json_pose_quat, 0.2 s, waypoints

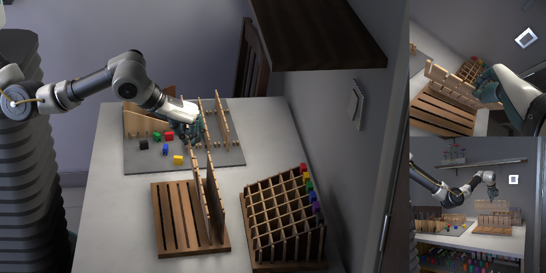R 632 -372 241, 14 5 -99, 98 14 15, 0, tips 15 40 125, 23 54 125, 6 54 126, -10 43 56, -22 42 51. Base. Camera 725 -1686 1067, -3 85 -53, 100 3 -1
{"arm": {"position": [0.632, -0.372, 0.241], "rotation": [0.038, 0.651, 0.755, 0.065], "gripper": 0.000, "thumb": [0.015, 0.040, 0.125], "index": [0.023, 0.054, 0.125], "middle": [0.006, 0.054, 0.126], "ring": [-0.010, 0.043, 0.056], "little": [-0.022, 0.042, 0.051]}, "base": [0.000, 0.000, 0.000]}

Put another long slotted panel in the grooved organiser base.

{"arm": {"position": [0.631, -0.377, 0.240], "rotation": [0.038, 0.651, 0.755, 0.066], "thumb": [0.017, 0.057, 0.118], "index": [0.022, 0.046, 0.123], "middle": [0.005, 0.045, 0.121], "little": [-0.021, 0.041, 0.052]}}
